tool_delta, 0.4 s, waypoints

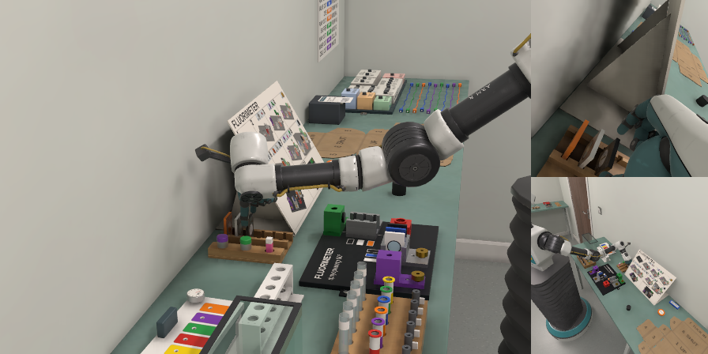R -51 612 1469, -11 99 12, 26 -8 96, 33, tips 15 14 124, 15 79 125, 6 43 74, -10 40 66, -21 39 60. Base. Camera 670, -1 34 94, 100 3 0

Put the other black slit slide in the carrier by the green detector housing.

R499499506500500500498t500502500i500498500m500500500r500500500l500500499 B500500500
